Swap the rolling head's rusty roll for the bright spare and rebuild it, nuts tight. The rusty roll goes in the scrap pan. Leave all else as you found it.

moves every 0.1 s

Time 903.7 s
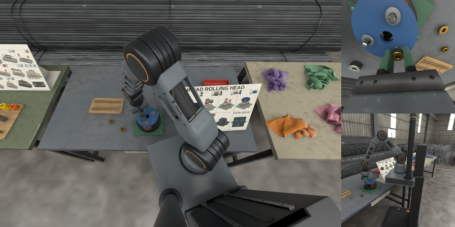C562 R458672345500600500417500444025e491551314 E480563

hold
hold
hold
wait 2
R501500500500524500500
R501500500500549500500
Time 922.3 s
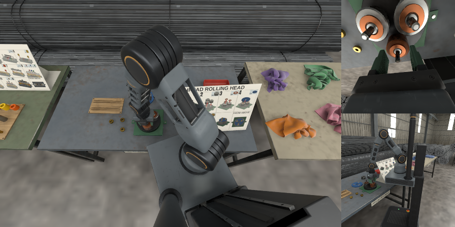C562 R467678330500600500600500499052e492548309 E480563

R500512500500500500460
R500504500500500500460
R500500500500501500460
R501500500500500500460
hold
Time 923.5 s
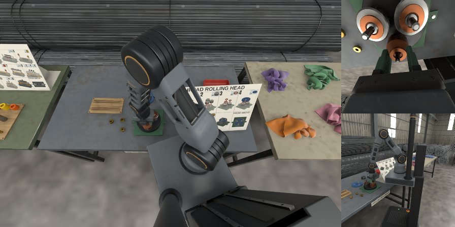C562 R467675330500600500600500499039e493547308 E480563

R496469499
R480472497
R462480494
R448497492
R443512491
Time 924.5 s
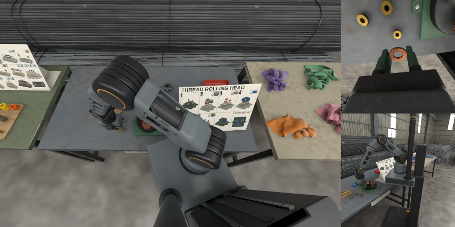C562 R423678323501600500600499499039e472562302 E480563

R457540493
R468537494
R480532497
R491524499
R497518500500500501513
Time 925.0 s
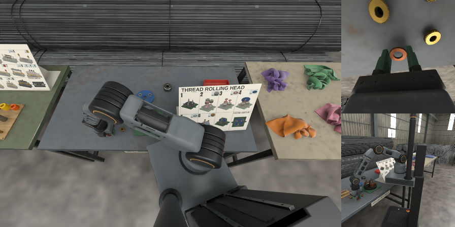C562 R409696321501600500600499499039e460581302 E480563

R500509501
R501503501
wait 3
R500500500
hold
hold
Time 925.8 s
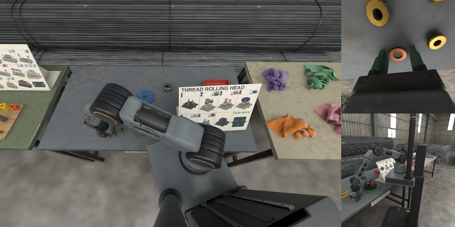C562 R408698321500600500600500499052e460583302 E480563

R502486500500500500520
R506471501
R517458503
R530454505
R541455507
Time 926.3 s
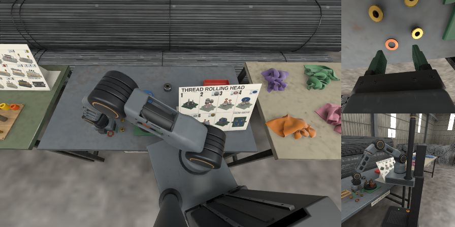C562 R416683322499600500600501499068e467568302 E480563

R548462507
R554467509
R556472509
R559477509
R560484509
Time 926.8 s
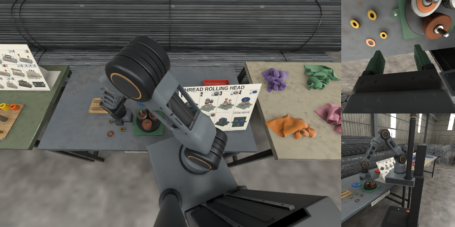C562 R444666326499600500600501499072e488547302 E480563

R559495510
R555506509
R538519506
R518528503
R505533501
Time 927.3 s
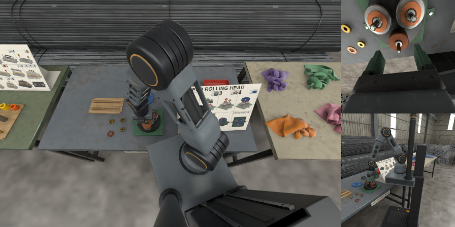C562 R466669330499600500600501499072e495545306 E480563

R501532501
R501528500
R500522500500501500460
R500513500500501500460
R500505500500500500460
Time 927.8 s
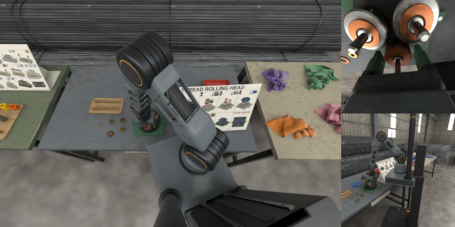C562 R467684330500600500600500498072e487553313 E480563

hold
R500499500500500500460
R500499500500500500460
R500499500500500500490
R500499500500500500490
R500499500500500500490
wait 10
R500498500
hold
hold
R500486500
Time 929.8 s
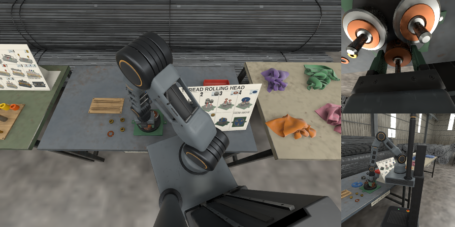C562 R467684330500600500600500499058e487554313 E480563

R501474500
R501467499
R501465499
R501466500
R500469502
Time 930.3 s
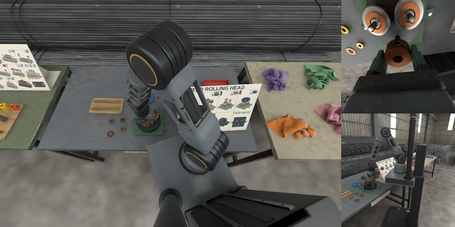C562 R467668330500600500600500499058e497543305 E480563

R501477512500503500500
R503484526500506500500
R507491543500510500500
R510495557500513500500
R513498562501515500500
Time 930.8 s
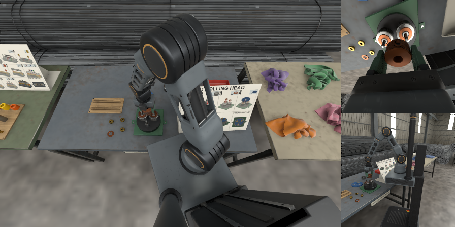C562 R469661343500600499599500488058e502542309 E480563

R516499563501516500500
R520501561501517500500
R524503561501518500500
R529504559500519500500
R533504555500519500500
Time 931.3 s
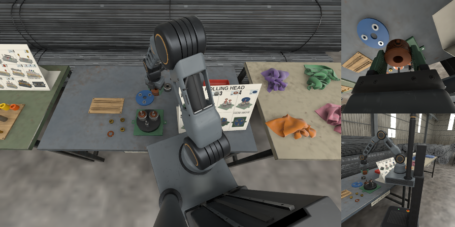C562 R482663379500600499589500454058e507551326 E480563

R538505551501520500500
R543506547501521500500
R549506542501522500500
R553507536501522500500
R557507529501521500500
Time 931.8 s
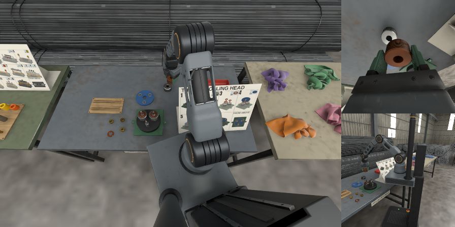C562 R506667403499600500565500424058e517561340 E480563

R559507522500520499500
R562507516500520499500
R563508510500520500500
R564508504501519500500
R564508500501518500500
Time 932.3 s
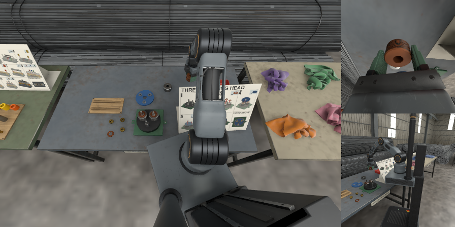C562 R539672410499600500534500406058e534567345 E480563

R564507496500517499500
R563508492500516499500
R559508489500515500500
R554507488500513500500
R542506490500510500500
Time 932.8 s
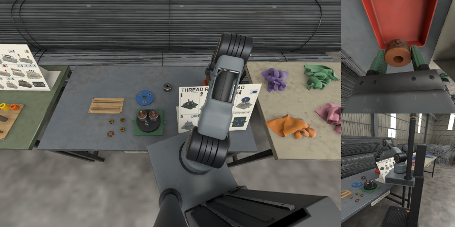C562 R571677406499600499506500400058e550572345 E480563

R528505493501506499500
R513503496500503499500
hold
hold
hold
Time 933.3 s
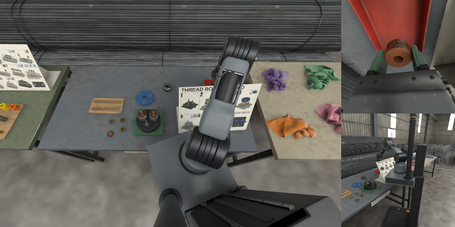C562 R578679404500600500500500400058e554573344 E480563

hold
R500511500
R500524500
R500529500
R500523500
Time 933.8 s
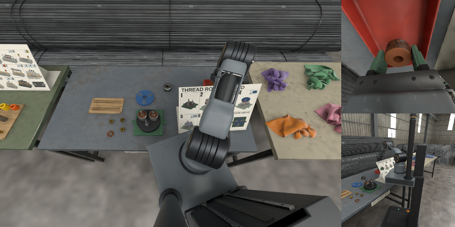C562 R578688404500600499500499400058e555579347 E480563

R499516499
R500511500501500500512
R500505500
hold
hold
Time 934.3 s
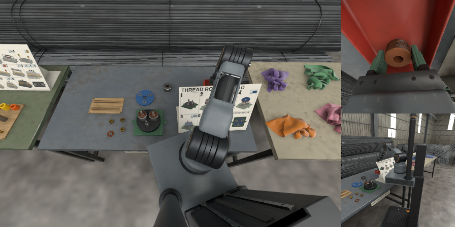C562 R578693404500600500500500400058e556583348 E480563

hold
hold
hold
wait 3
R500501500
hold
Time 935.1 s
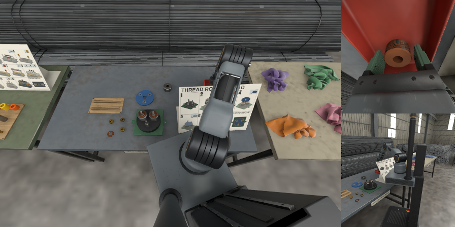C562 R578694404500600500500500400070e556583348 E480563

hold
hold
R500489500
R498478500500500500506
R488476500500497500500
R474481500499493500500
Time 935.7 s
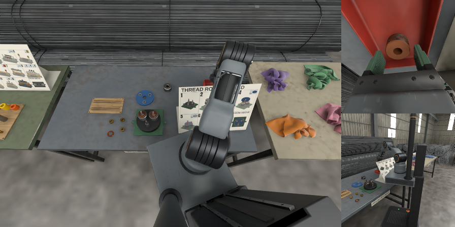C562 R576687404500600500502500400070e554578347 E480563

R459487502500489500500
R448492502500487500500
R442497502500486500500
R442500502500485500500
R441502502500485500500
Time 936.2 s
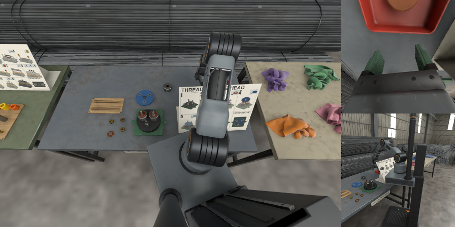C562 R550683405500600500525500403076e540571347 E480563

R441502502500485501500
R441503502500485501500
R442504502500485500500
R443504503500486500500
R443505502500486501500
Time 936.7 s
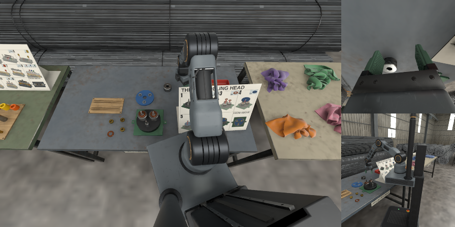C562 R521684406501600500548500413076e522573348 E480563

R446505502500486501500
R453506502500488500500
R464505502500491500500
R476504501500494501500
R488502500500497501500
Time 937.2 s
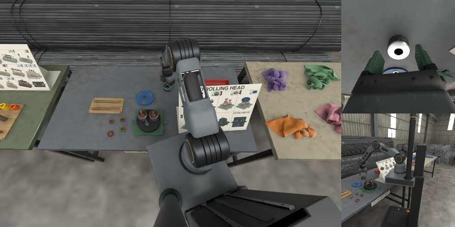C562 R496687407500600500566500425076e511578348 E480563

hold
hold
hold
hold
R503502499
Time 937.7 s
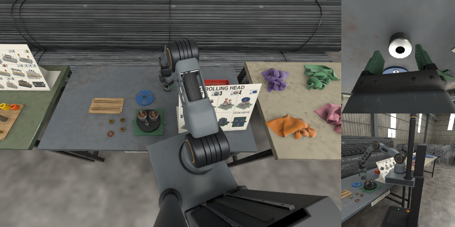C562 R495688407500600500567500426076e510578348 E480563

R506505498
R505510498
R502513499
R500513500
R500511500500500500460
